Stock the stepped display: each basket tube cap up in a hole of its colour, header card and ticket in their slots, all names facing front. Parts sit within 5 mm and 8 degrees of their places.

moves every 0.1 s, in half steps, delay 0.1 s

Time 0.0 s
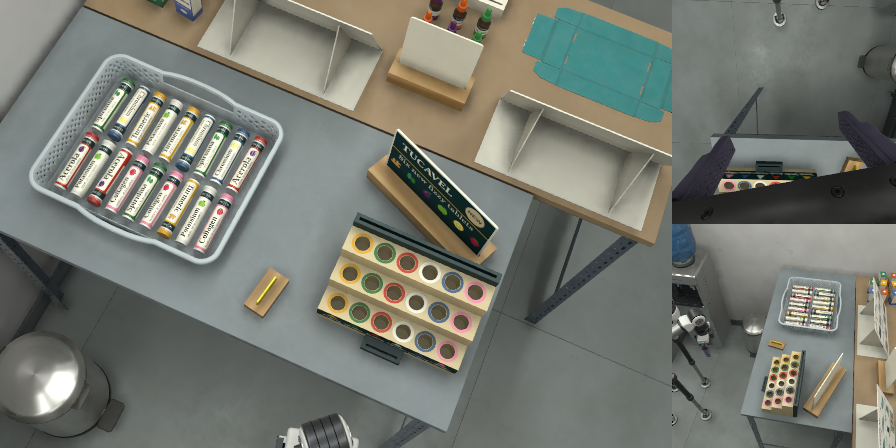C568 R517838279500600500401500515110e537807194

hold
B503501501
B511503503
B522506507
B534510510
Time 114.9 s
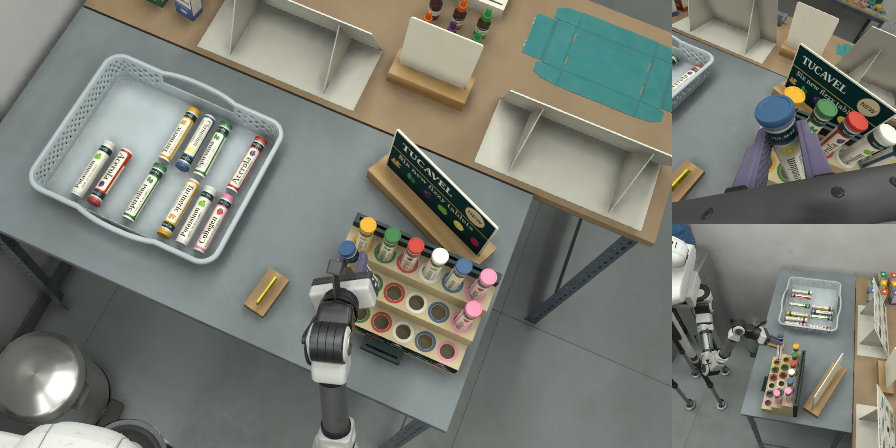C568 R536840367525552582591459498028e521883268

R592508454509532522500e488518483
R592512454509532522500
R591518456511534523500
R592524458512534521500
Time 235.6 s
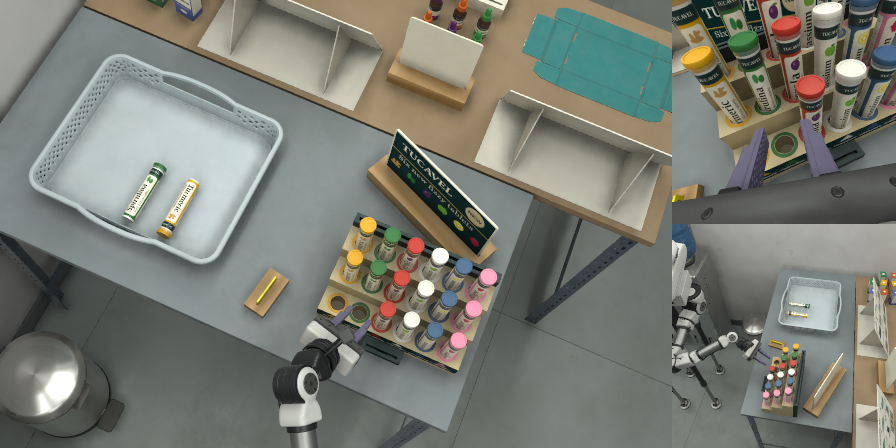C568 R537871349553555565578497438035e513865222

R400496553471502523500
R400498558474500525500
R400502558478498527500
R399506560481496524500
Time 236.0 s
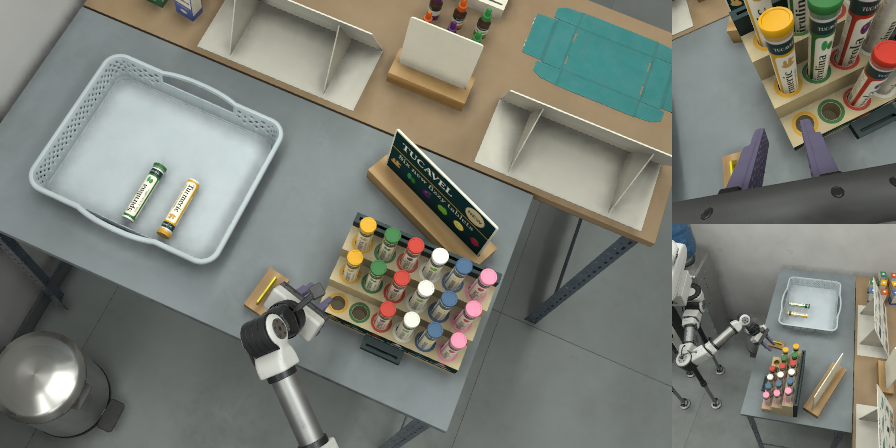C568 R517870360543574552578499438035e524851246

R400510562484494523500
R402512563486492524500
R404514564487490522500
R405518567488490521500
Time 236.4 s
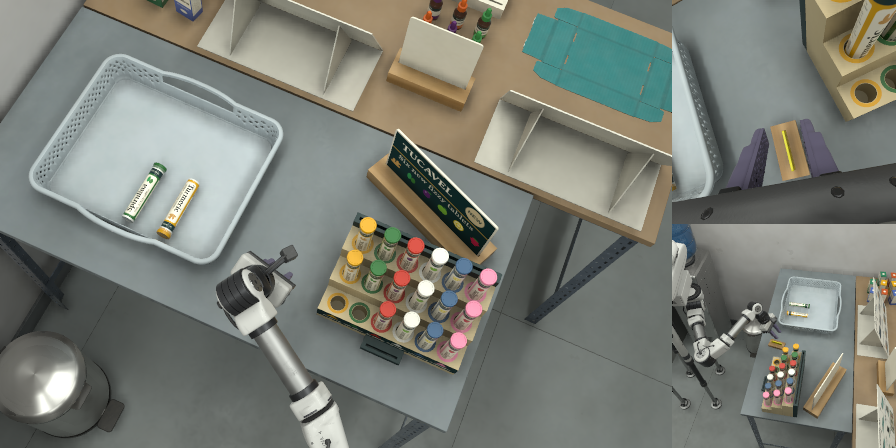C568 R496872373527585545580506441035e525848270

R407520568489490519500
R407520568489488517500
R408520569488488516500
R410522570487488514500
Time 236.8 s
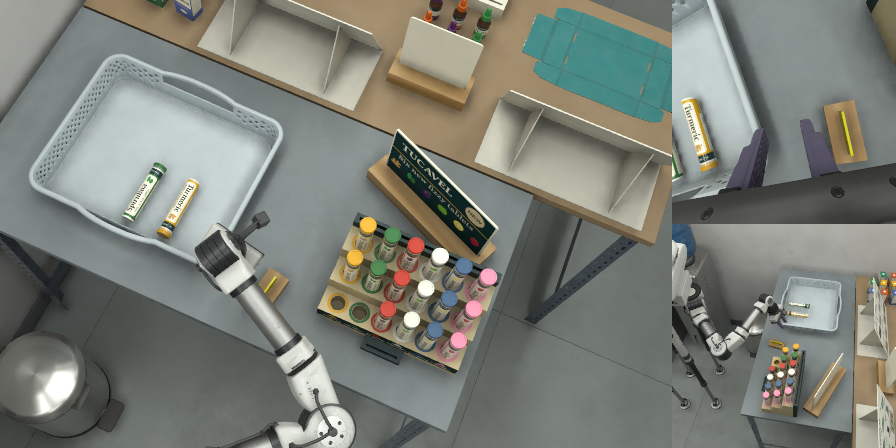C568 R477876387512591539584511447035e521848291

R412522570488488512500
R412522570488490510500
R414522571487490509500
R416524572484490505500
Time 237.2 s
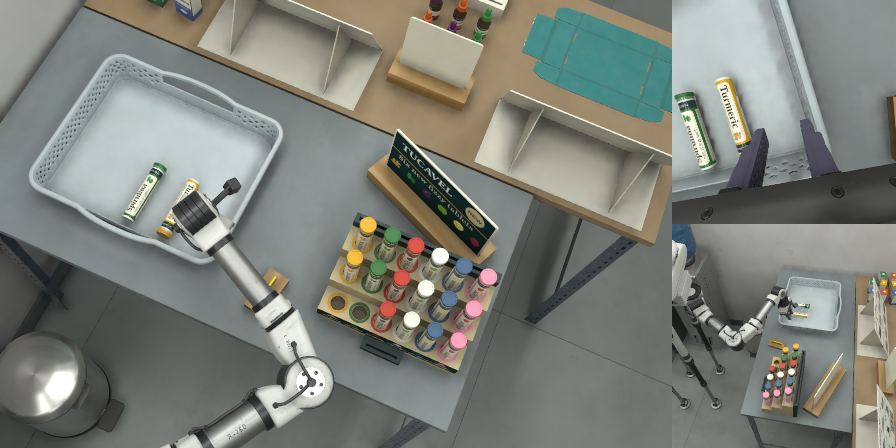C568 R459880402502595530587513452035e511847311

R417524573483492503500
R418522571483492503500
R420522572481494502500
R422522573480494499500
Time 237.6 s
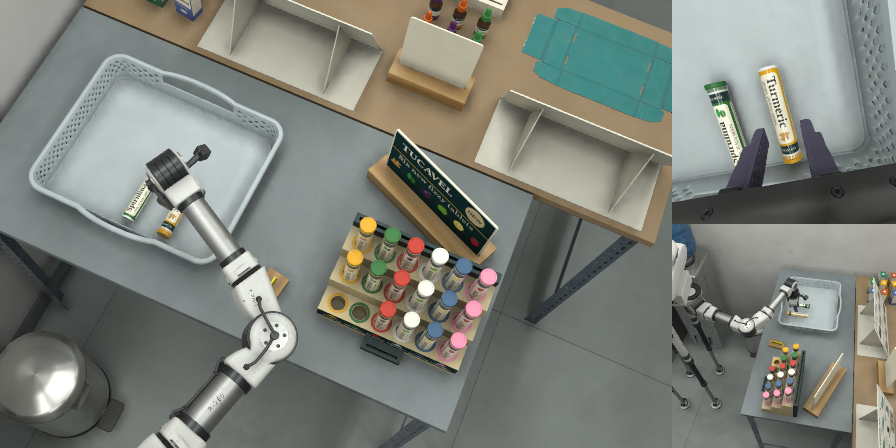C568 R442885417497599517589510456035e494845330

R422522573480496495500
R432518567483498494500
R445512553485498495500
R469508532
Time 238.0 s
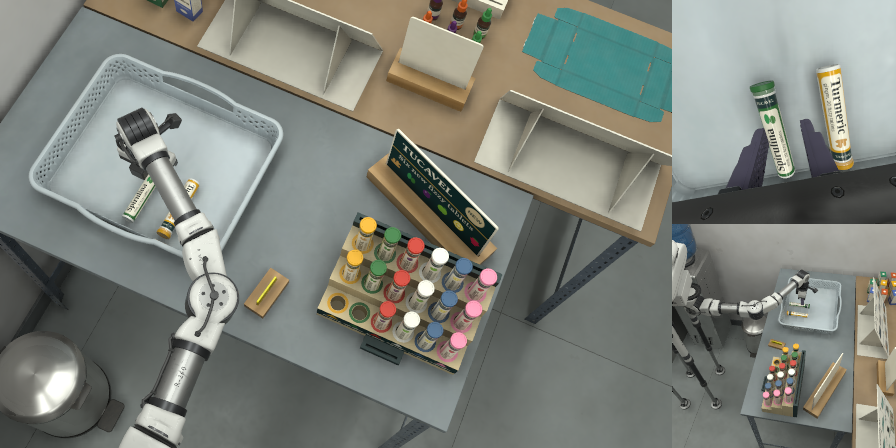C568 R427890431499600502590502457035e468842346

R488502514
hold
hold
R503524499
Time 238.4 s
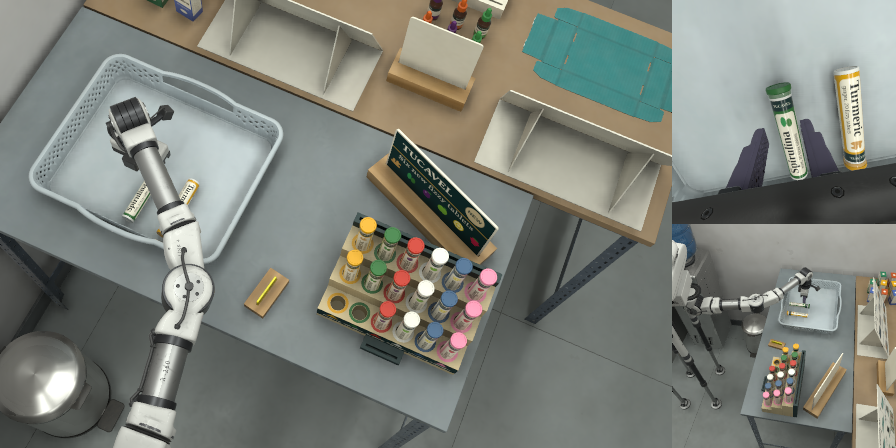C568 R425890433500600500591500458035e457841349

R501550498500498500500
R502560496
R501554498
R500546500
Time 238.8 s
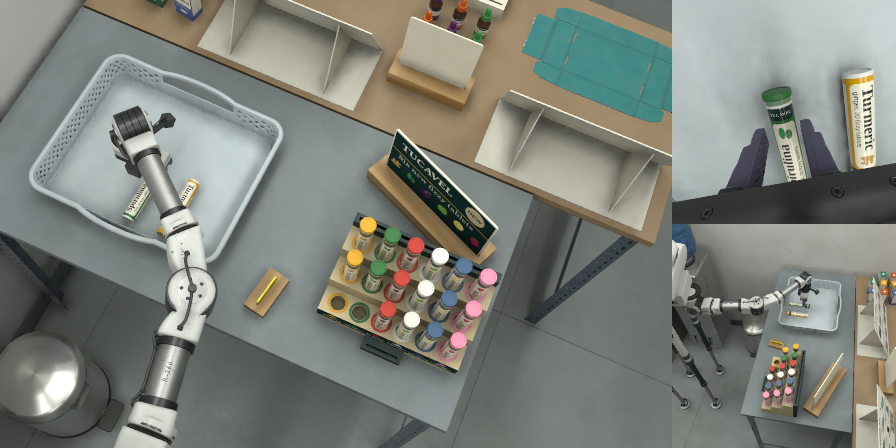C568 R425899433500600500591500458035e458845349

R500542500
R500526500
hold
hold
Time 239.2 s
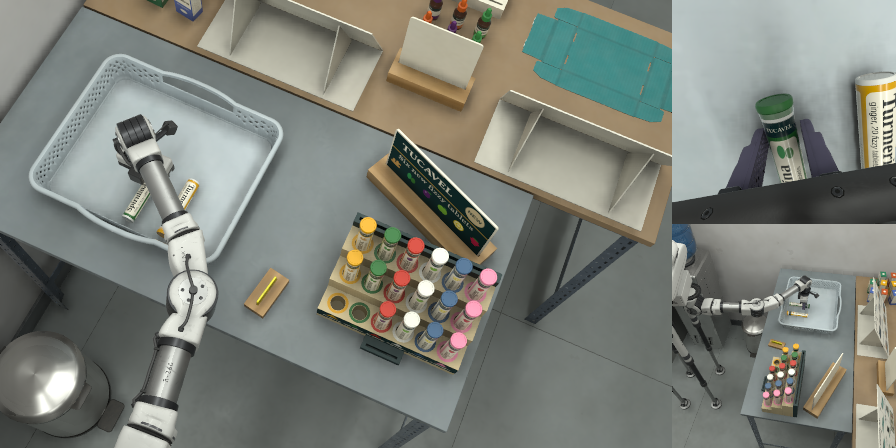C568 R425906433500600500591500458035e458849349

R500500500
hold
R500500500500500500465
hold
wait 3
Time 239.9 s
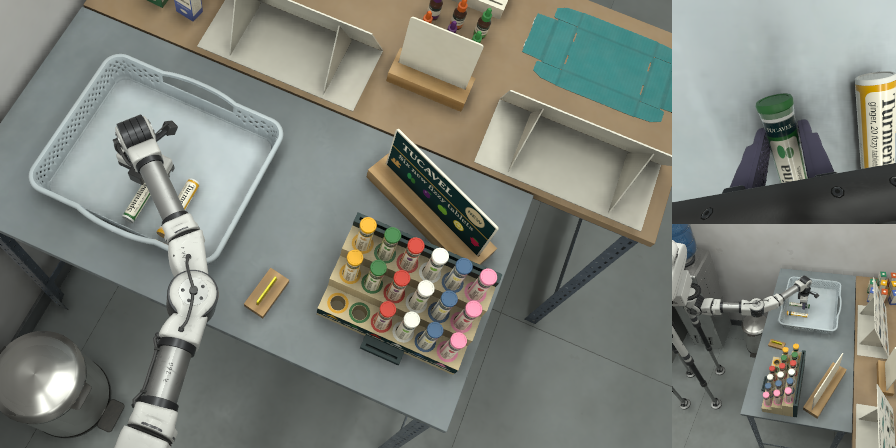C568 R425906433500600500591500458029e458849349

hold
R500482500
R500450500
R504418495500502500500
R511404487501504503500
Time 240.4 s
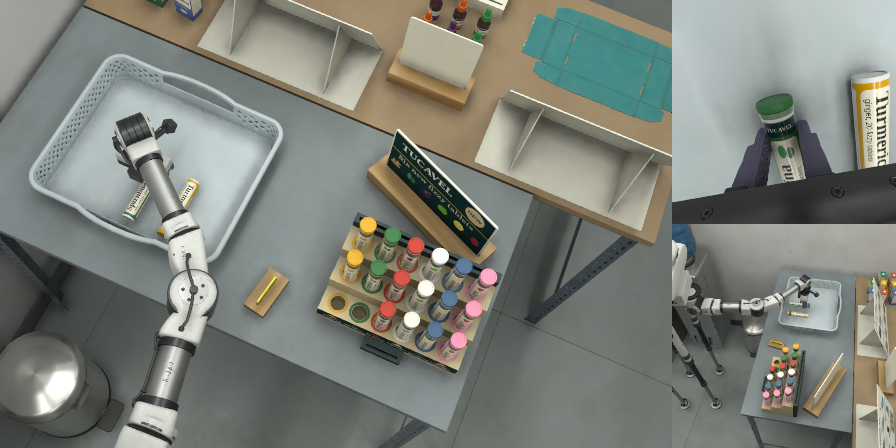C568 R425902433500600500591500458028e458847349

R522402473504508506500e557470483
R538406459506510510500
R548408448508510511500
R552412443510506512500
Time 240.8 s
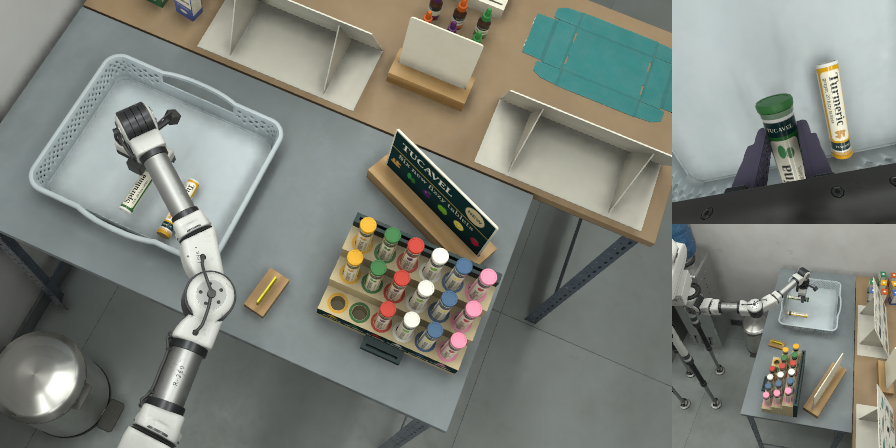C568 R429883428497600504589505454028e469840345

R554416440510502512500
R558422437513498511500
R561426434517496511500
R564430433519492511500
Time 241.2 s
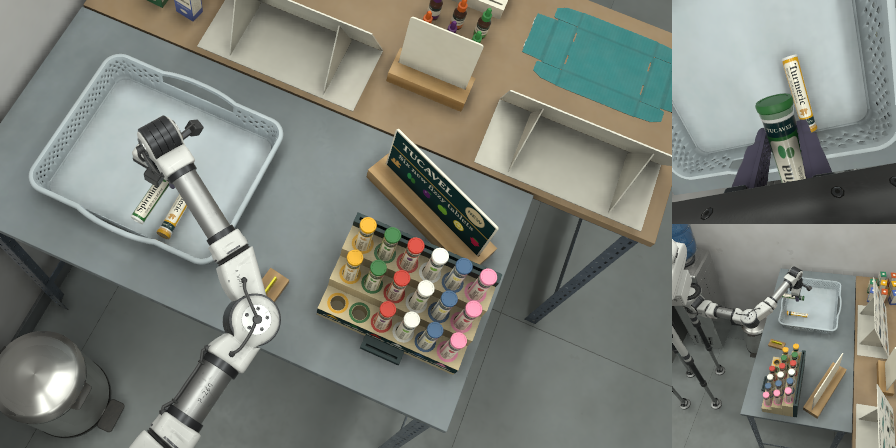C568 R440865416489599512587515453028e489837334

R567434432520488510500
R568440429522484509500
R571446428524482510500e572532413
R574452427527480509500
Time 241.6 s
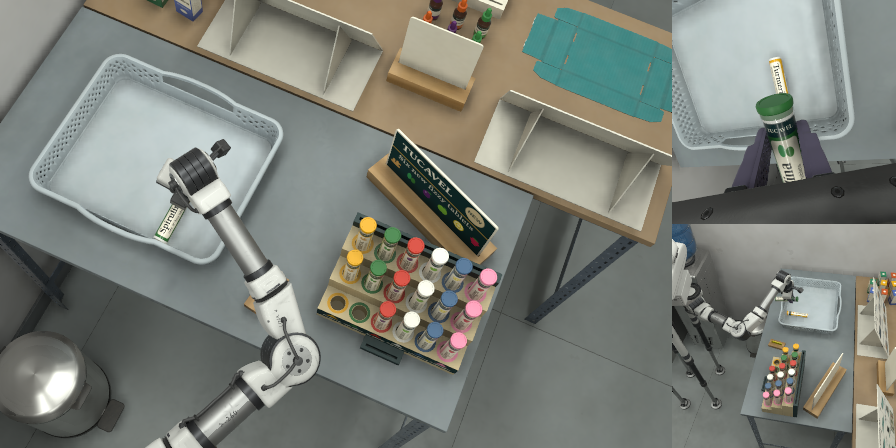C568 R453852402482595526589527463028e506837318

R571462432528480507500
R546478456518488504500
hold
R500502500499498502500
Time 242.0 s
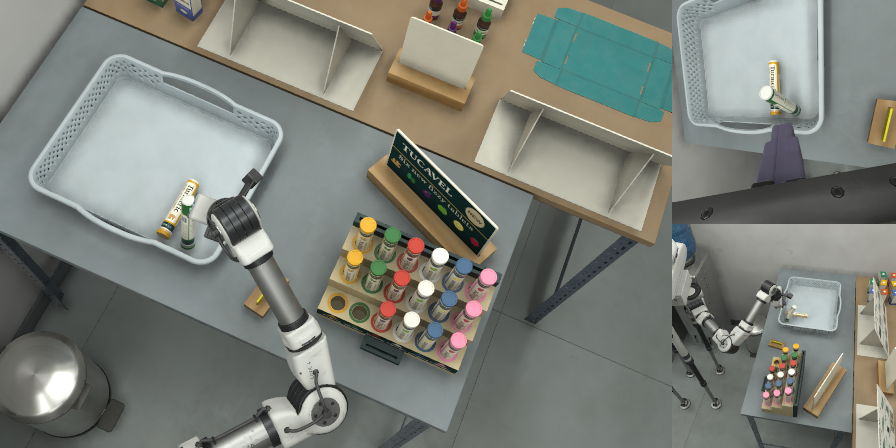C568 R466844389474588540591536479000e517845301

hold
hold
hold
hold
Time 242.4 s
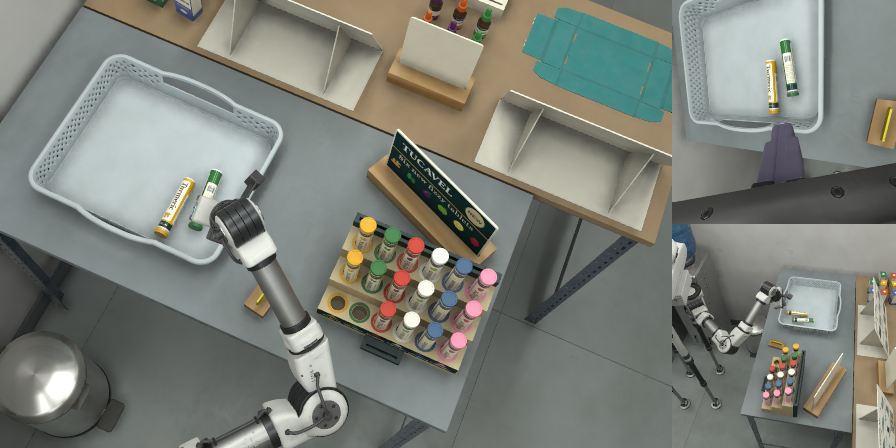C568 R466844389473588540591537480000e517845301

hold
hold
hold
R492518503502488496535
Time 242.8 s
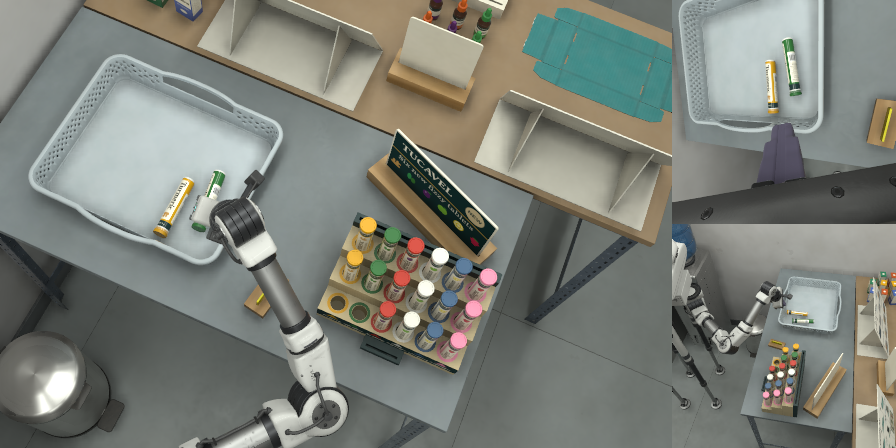C568 R466844389473588540591537480000e517845301

R482536505504474493500
R478546509504466491500
R479546512504462491500
R481542515504460491500
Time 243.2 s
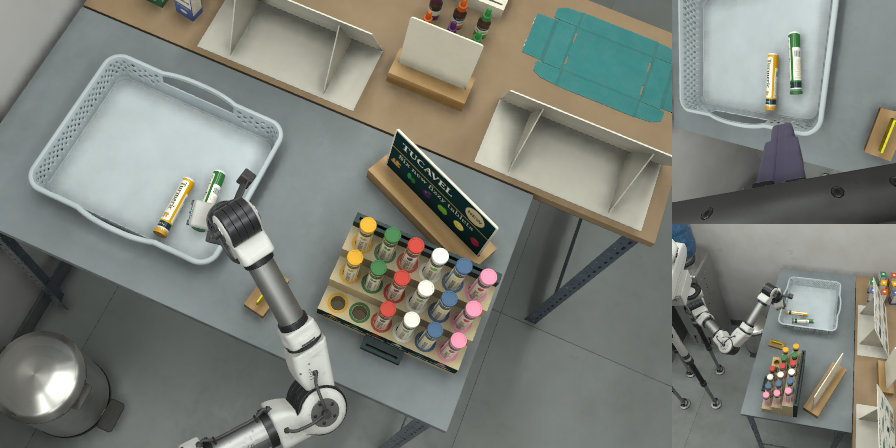C568 R464850390471588537594533494003e516848302

R483538516506460492500
R485532517505460494500
R488530516507460495500
R488528516508460493500
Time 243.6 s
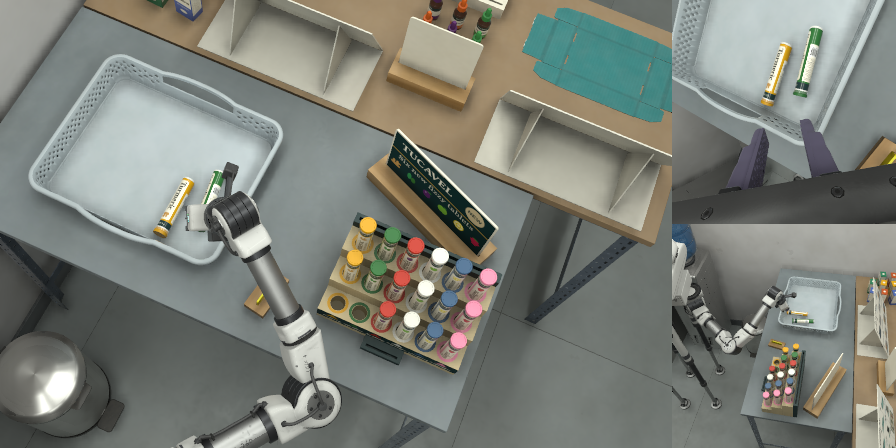C568 R460858393466589531594528522035e514852305

R489528517508460493500
R491524518508462493500
R493524519508462493500
R493522519510460494500
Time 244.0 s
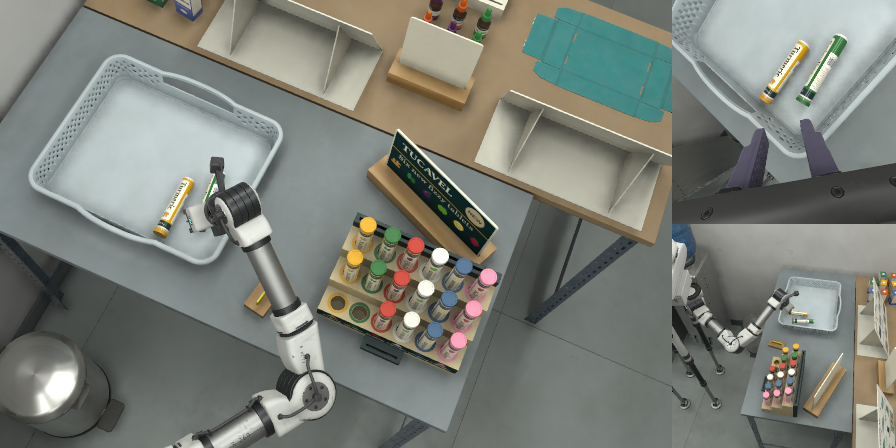C568 R458863397462589526585522549035e511855308

R494522517510460494500
R494520517511462492500
R494520517509462491500
R495520515509462491500
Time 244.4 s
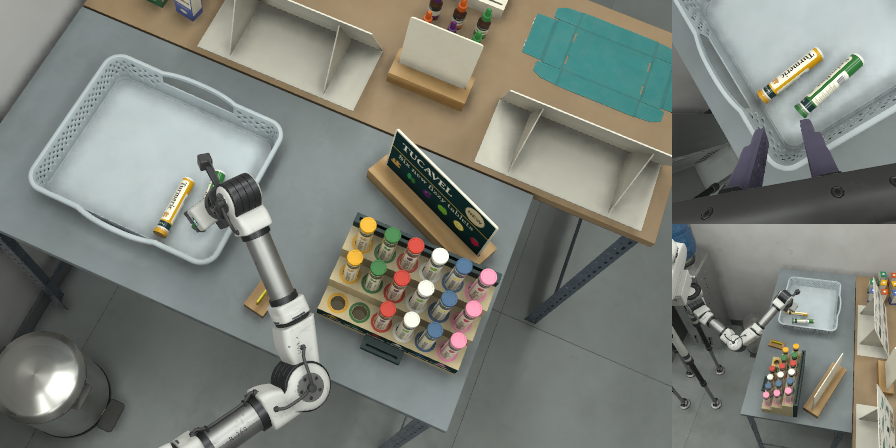C568 R457868400460589521569514571035e509855312

R497520516511462492500
R497518514512462490500e484506519
R497516514510462489500e484502519
R497516514510462489500
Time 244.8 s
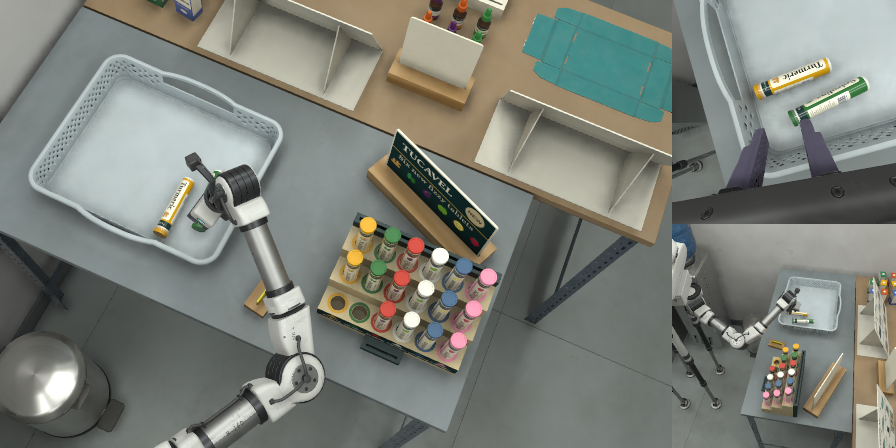C568 R456872404461591517547504588035e506856316

R497518514510462489500
R498516513511462487500
R498516513511462487500
R499516511511462487500
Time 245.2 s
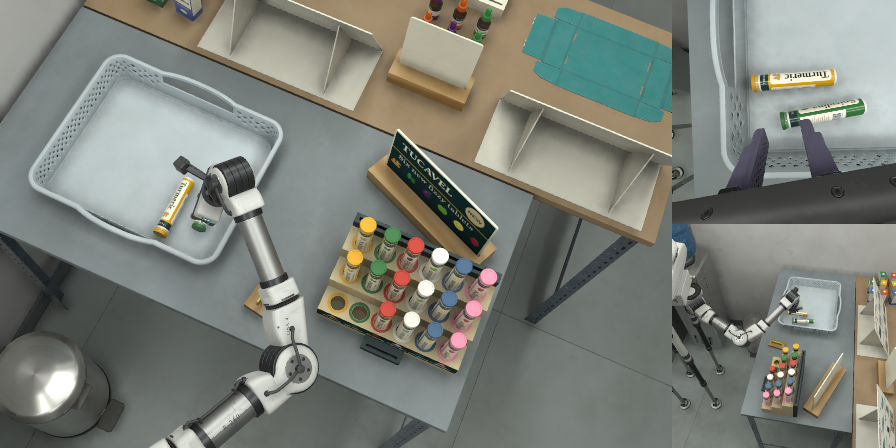C568 R455875406464593513522495597035e503855319

R499516511511462487500
R501516512511462487500
R499516511509462487500
R500516509509464487500
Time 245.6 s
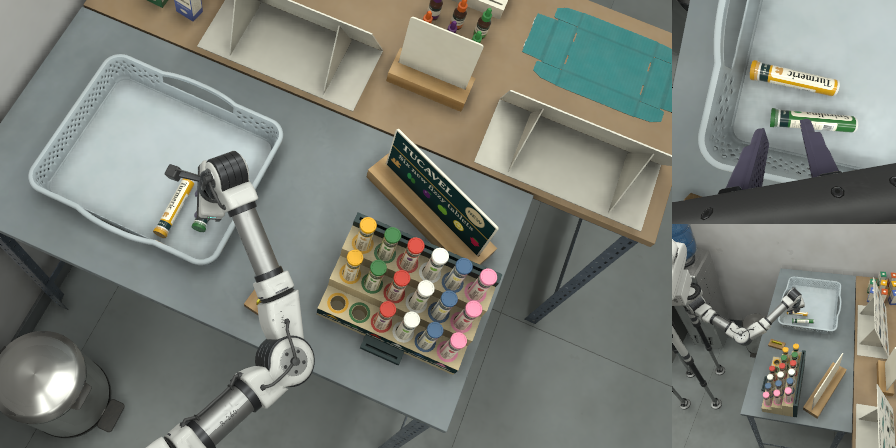C568 R455878409470595511494487599035e501853322

R500514509510464485500
R500514509510462485500
R500514509508462484500
R501514507507464486500
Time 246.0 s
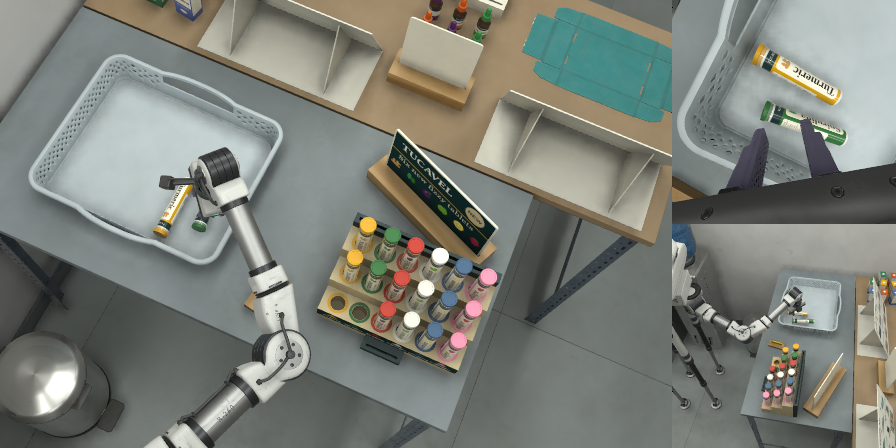C568 R455882411477597510466483593035e500851324

R502514505507464486500
R502514505506462483500
R501514507506462483500
R499514506505462485500
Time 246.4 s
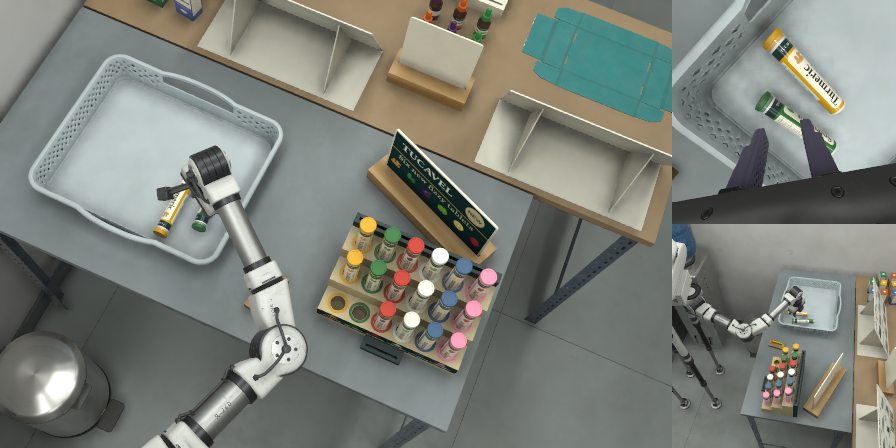C568 R456884412485598509442484580035e498849326

R500514504505464485500
R500512504506464483500e496498503
R500512504506462483500e496498505
R501512503503462484500e496496505
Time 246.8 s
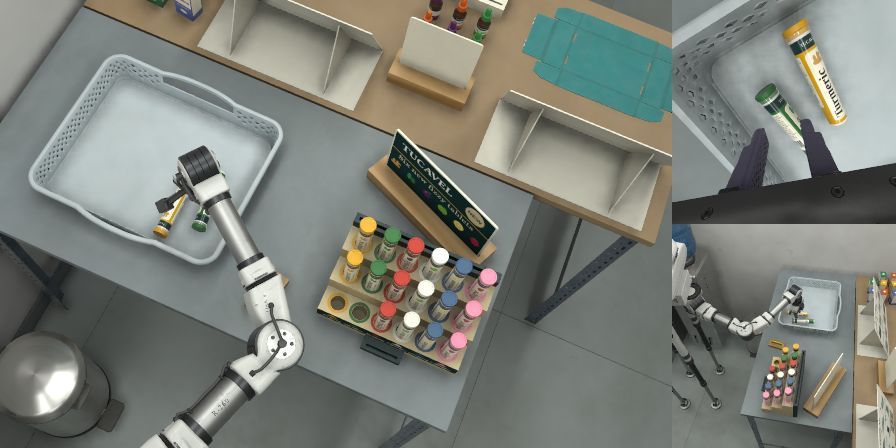C568 R456887413494599510421489561035e497848327

R503512504503464484500e496496505
R501510503503470486500e496496503
R499510502503476488500
R499506502501486494500
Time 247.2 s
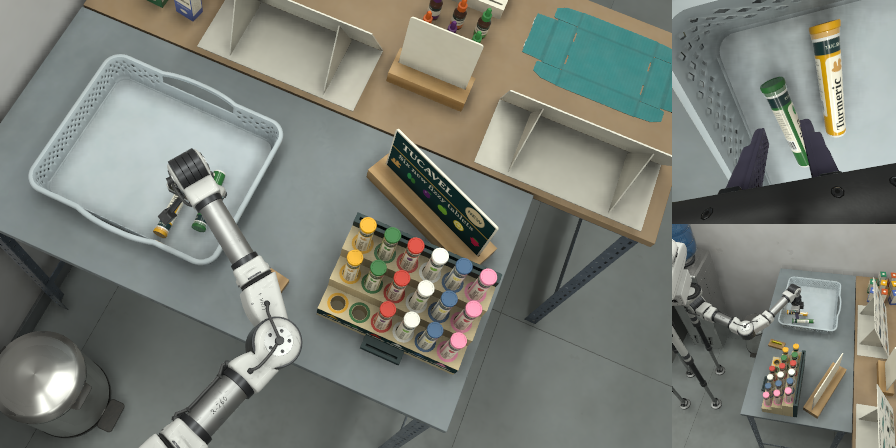C568 R456890414503599512408498539035e496847328

R502502501501494498500
hold
hold
hold
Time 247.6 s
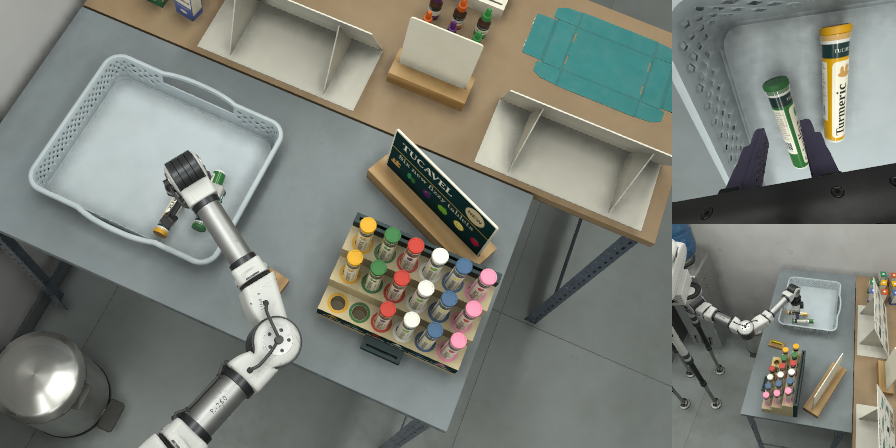C568 R456890414504599513405500533035e496847328

hold
R499524502500494500500
R498548504500490500500e497532501
R498560504500492500500
R498554504500496500500
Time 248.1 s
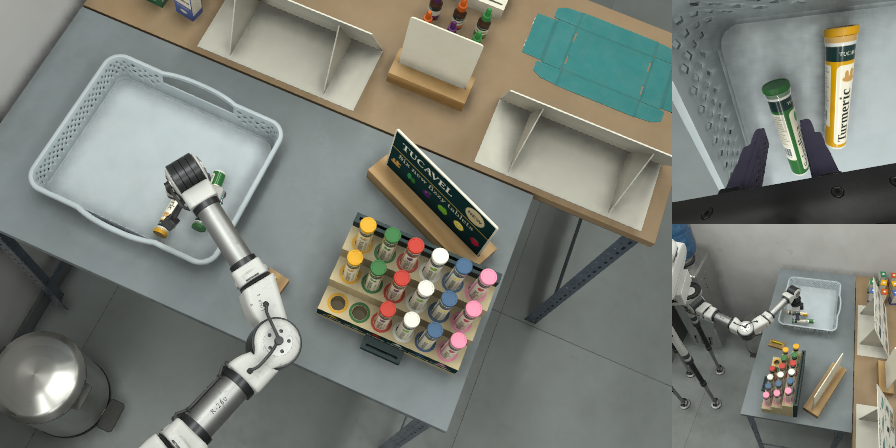C568 R456895414504599513404500529035e496850328

R500544500
R500538500
R500524500
R500510500
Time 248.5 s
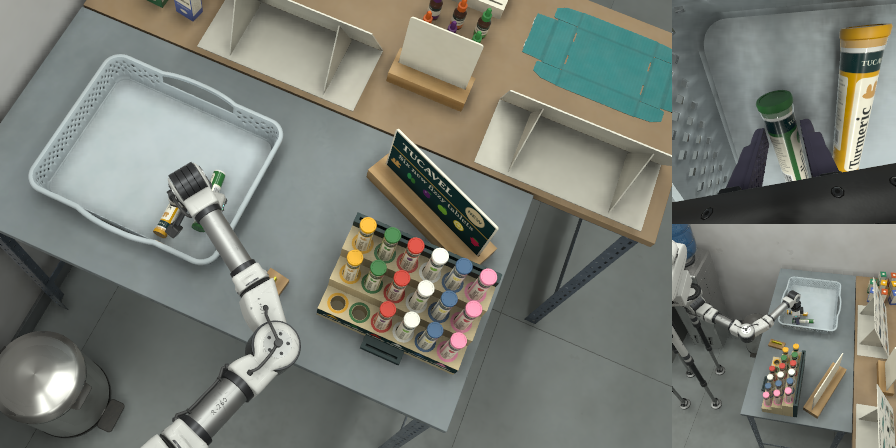C568 R456905415504599513404500528035e496855327

hold
hold
R500500500500500500465
hold
hold
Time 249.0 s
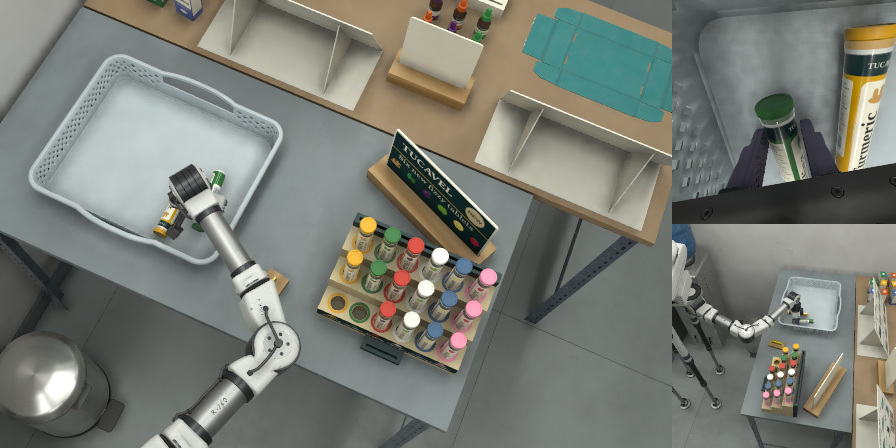C568 R456906415504599513404500528035e496856327

hold
hold
hold
R500494500
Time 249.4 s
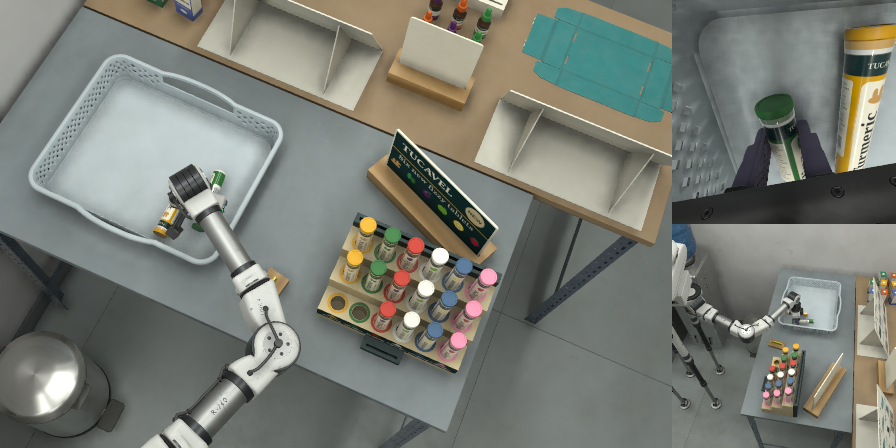C568 R456906414504599513404500528028e496856327

R500466500
R503434499
R509414491502506505500
R520416483501516512500
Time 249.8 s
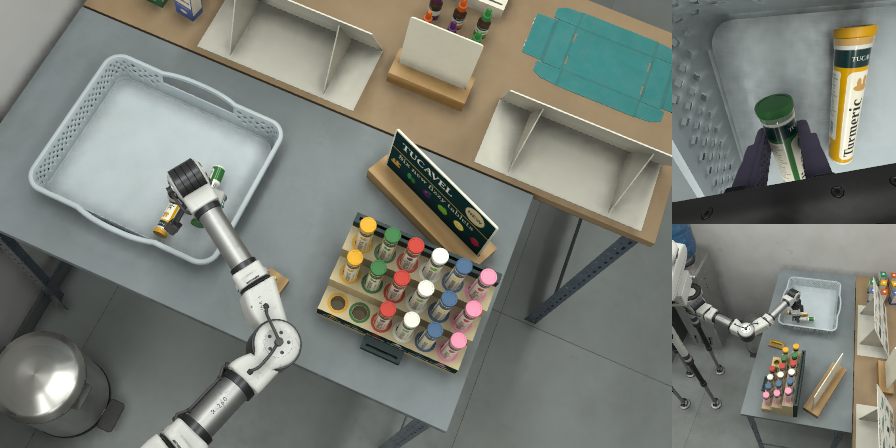C568 R456897414504599514404500528028e496852327

R529432472502524519500
R535448466502530523500e538512459
R538458463503532526500e543520450
R538460463503532526500
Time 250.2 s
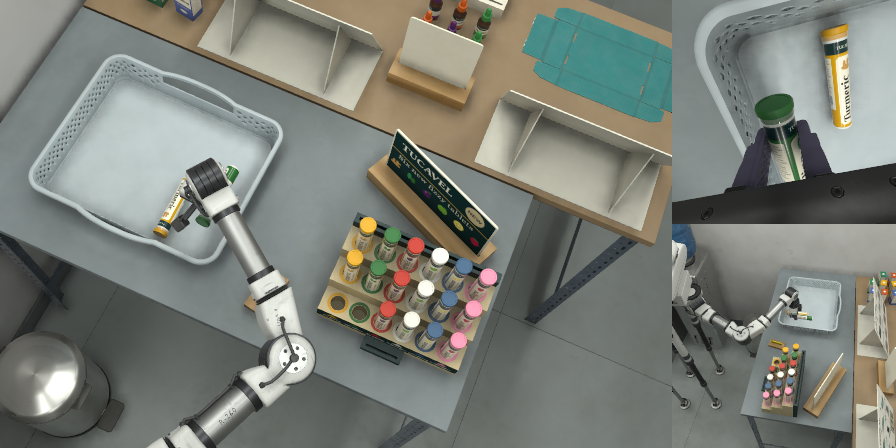C568 R462884408493598516411486544028e503849321

R536460462503532526500
R536460462503532526500
R536460464504532524500
R536460464504532524500
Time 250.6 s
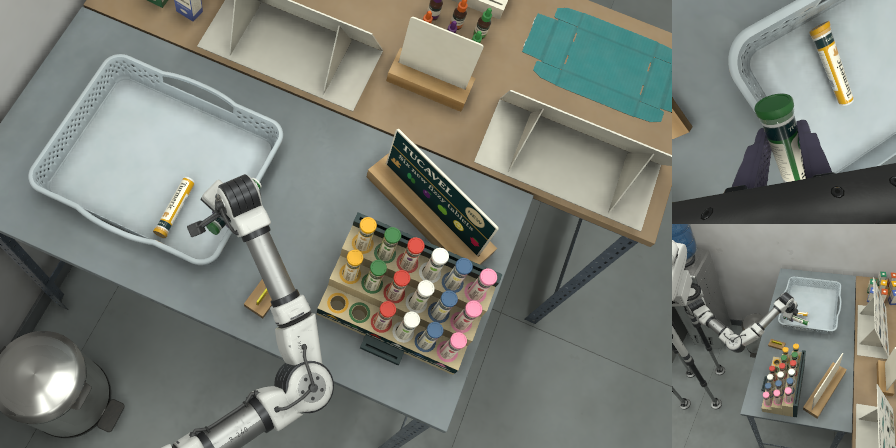C568 R469876401479595522428470562028e511853310

R534460463503532526500
R534460463505532527500
R532462462505532527500
R531464464503532526500
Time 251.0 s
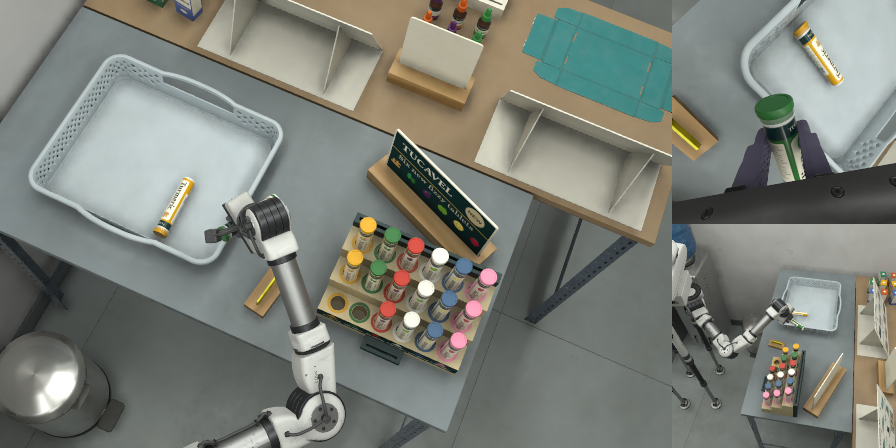C568 R476868393469590531450457575028e516857299

R531466464503532526500
R532466467503532526500
R532468467504532524500
R530470466504532524500e505532453
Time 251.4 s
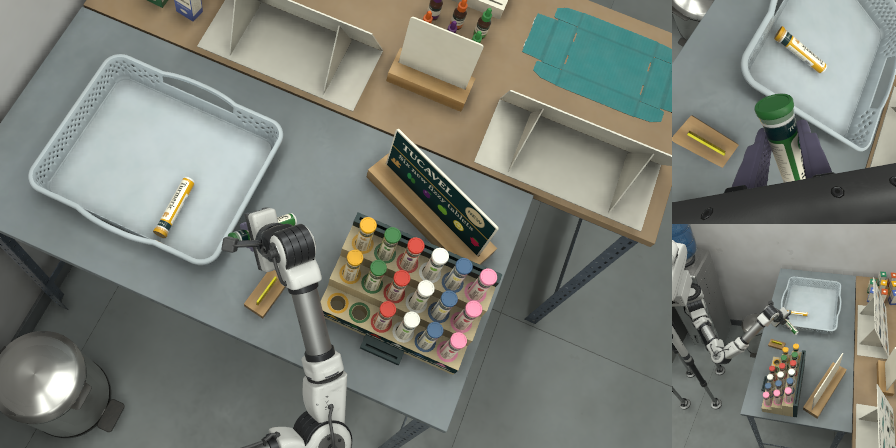C568 R483861386461582541478448582028e519861288

R530474466504532524500
R531476468504532524500
R533478469504532524500
R533480469504534524500
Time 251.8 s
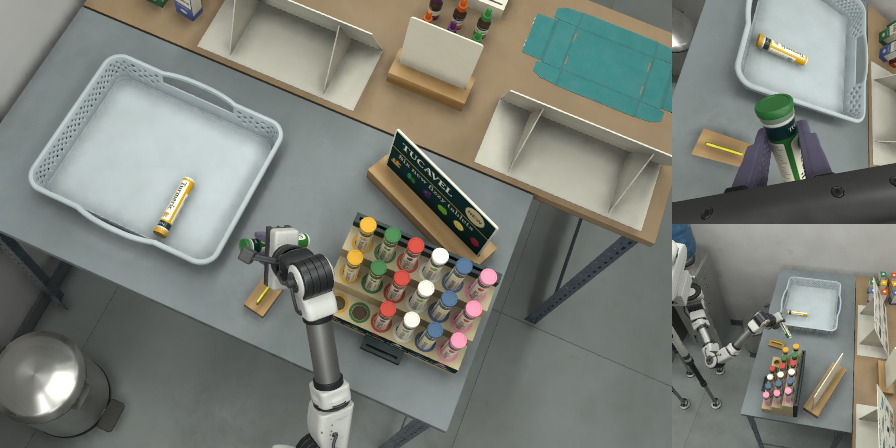C568 R489856379459574553506444583028e520868278

R533482469504534524500
R532484471505534522500
R533488474505534522500
R533490474506534523500
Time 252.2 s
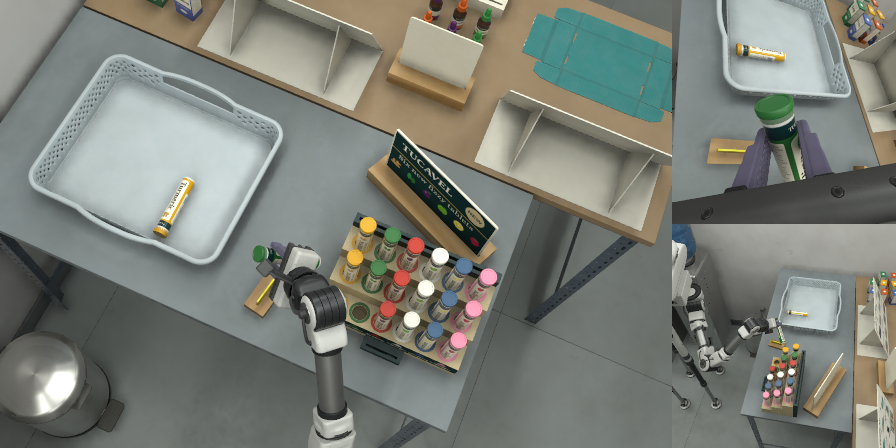C568 R496852373462566565535445576028e519874268

R533492474506534523500
R535494475506534521500
R536496476506534521500
R537498478507534521500
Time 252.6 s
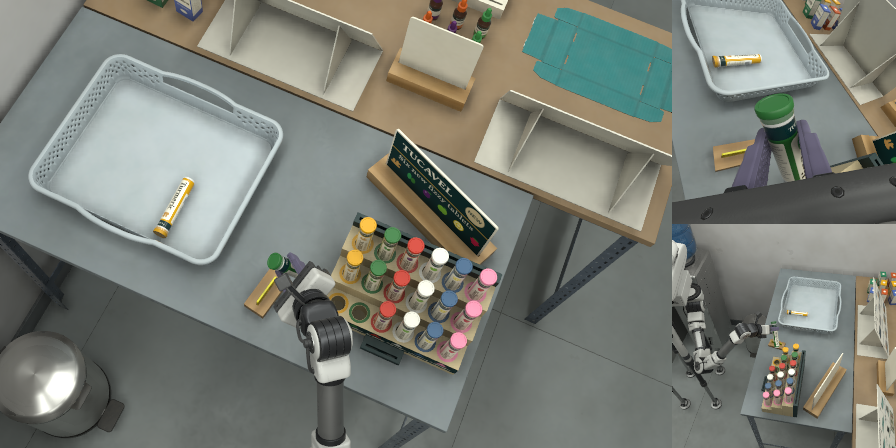C568 R503851367469557576560450562028e517881260

R537502478507534521500
R537504478508534520500
R537506478508536520500
R539506479508536520500
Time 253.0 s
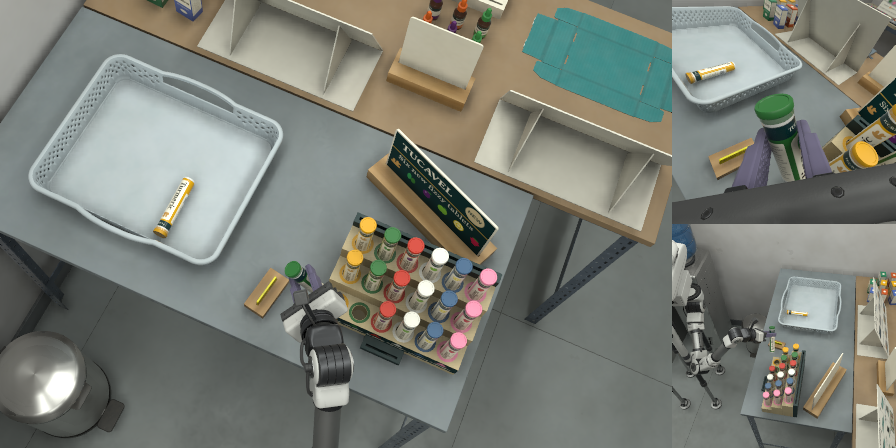C568 R510851363481549585580457542028e512888253

R541508480508536520500
R540510482508534520500
R540512482508534520500
R543514481511536519500
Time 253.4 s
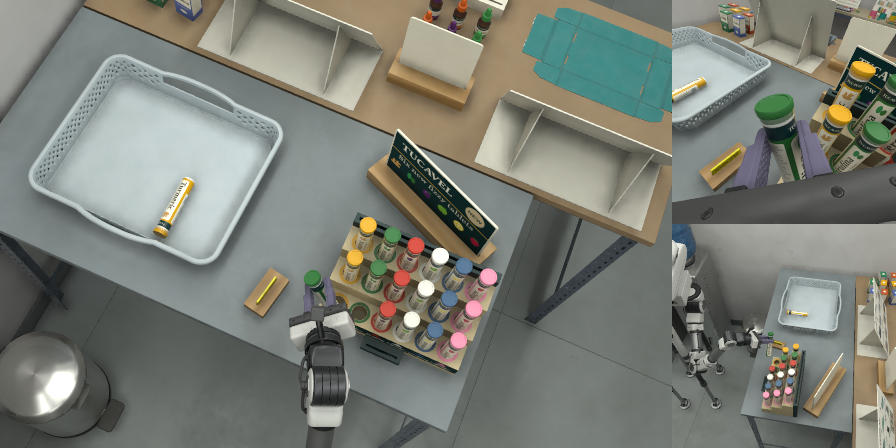C568 R518853359497542591593468518028e506896248

R543514481511536519500
R543516481511534519500
R542516483511534519500
R544518484513536520500
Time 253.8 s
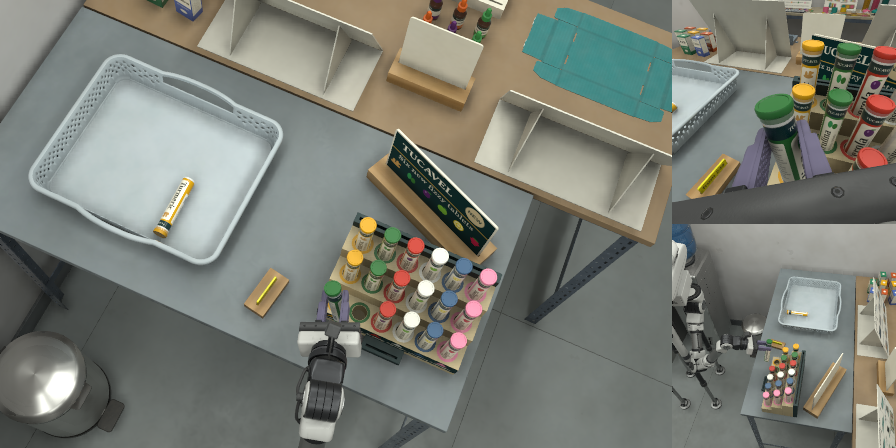C568 R527857354515535592598480492028e498904246

R544518484513536520500
R544520484514534518500
R538516485511528514500
R530514488510522512500
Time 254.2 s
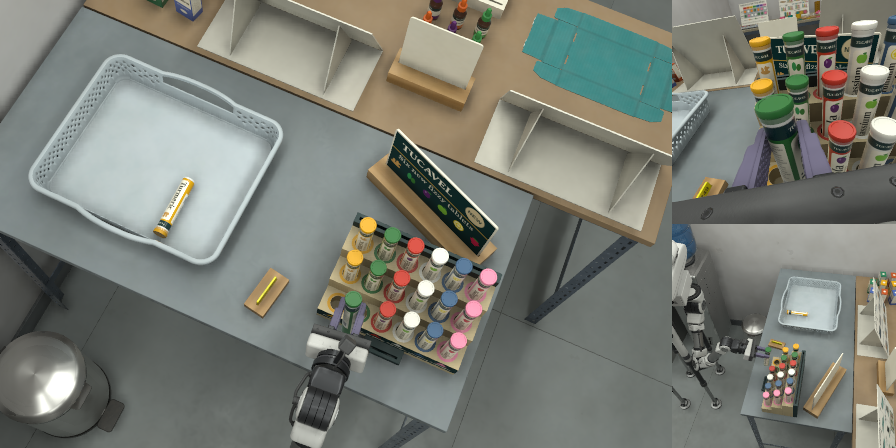C568 R536861351533530590594495467028e490912248

R517508493505514507500
hold
hold
R509516522498500499500
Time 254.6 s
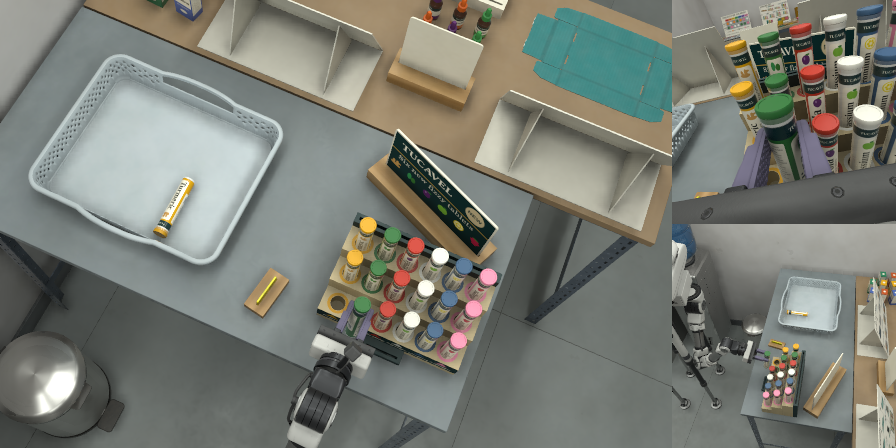C568 R539862350539529588591500459028e486915249

R517530542497500501500
R518536549
R516528539
R513518529
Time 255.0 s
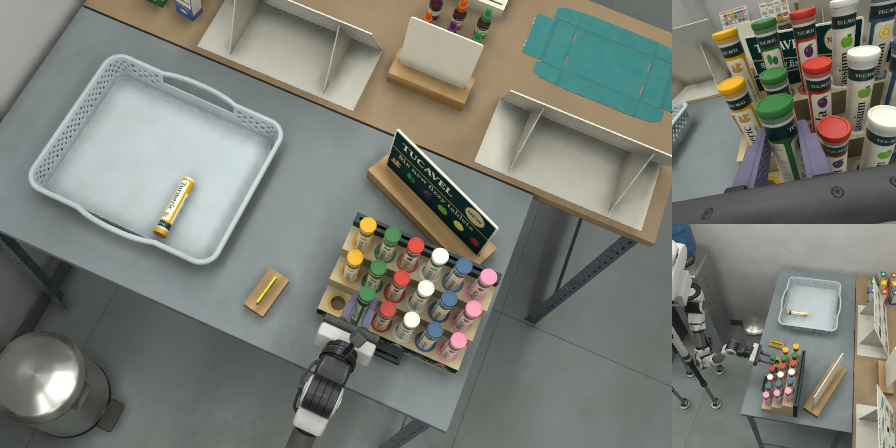C568 R542868357539530587591500459028e487915252

R510510521
R506504514
R505502512
R503502508
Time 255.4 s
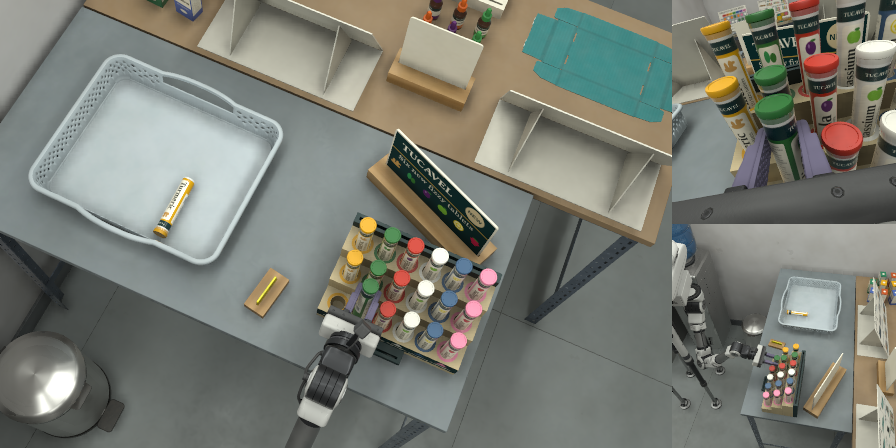C568 R544870361539530587591500459028e487915254

R501502503
R497504492506500496500
R493508483514500494500
R492514480520500492500
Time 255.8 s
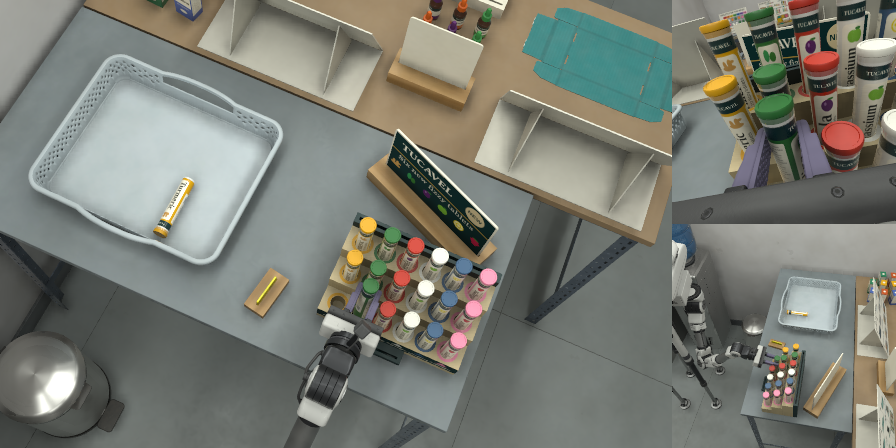C568 R544870361539527588591500459028e486916255

R493518483518500491500
R496524489512500495500
R498528495
R501524498
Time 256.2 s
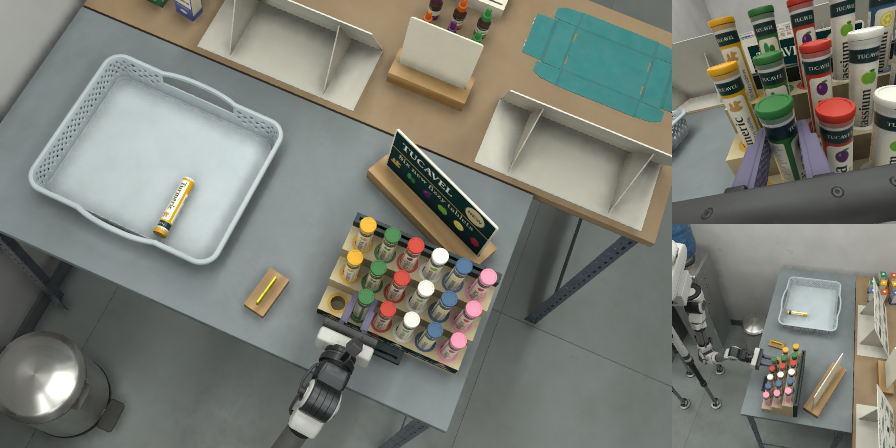C568 R543875358540516590591500459028e473923255

R501516498
hold
hold
R500500500
